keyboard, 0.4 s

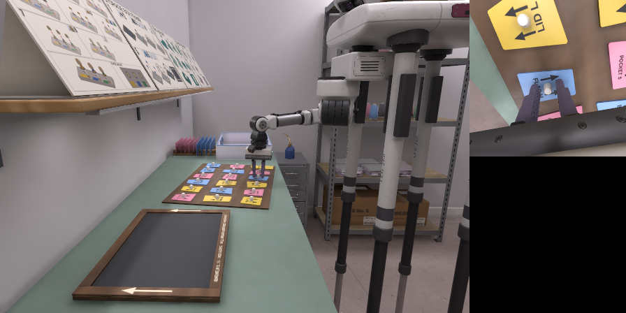R 101 385 1255, 0 100 0, -98 0 21, 26. Base. Camera 410, 0 23 97, 100 1 0

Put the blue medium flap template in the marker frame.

> r2 x26
